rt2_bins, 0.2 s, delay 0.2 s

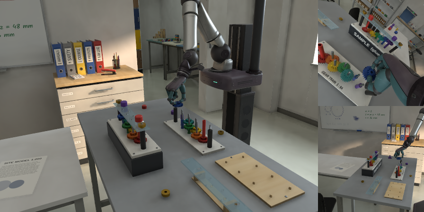R 467 206 130, -2 10 -100, 98 19 0, 12, tips 18 28 107, 18 64 108, 7 45 63, -10 43 56, -22 42 51. Base. Camera 1013 1205 532, -39 -86 -34, -91 42 -4

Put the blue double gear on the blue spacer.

0 127 129 124 128 129 129 255 128 128 128 128 128 128 128 128 128 128 128 128 128 128 128 128 128 128
